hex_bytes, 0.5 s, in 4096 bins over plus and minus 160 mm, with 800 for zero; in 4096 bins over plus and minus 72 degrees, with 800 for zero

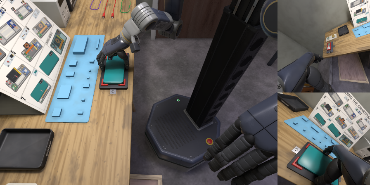R -100 540 528, -1 100 0, -100 -1 1, 85, tips 14 -3 124, 24 97 125, 6 97 126, -10 43 56, -22 41 51. L 167 304 117, 0 100 0, 89 0 45, 96, tips 15 12 123, 21 -106 124, 4 -106 125, -13 -107 122, -28 -104 102. Base. Camera 1420, -1 81 59, 100 1 0

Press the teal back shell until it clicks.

80080080080080080008680C8018018017F48008008008008027EC8448017E885C800800800800800800000800800800800800800800800800800800800800800800800800800
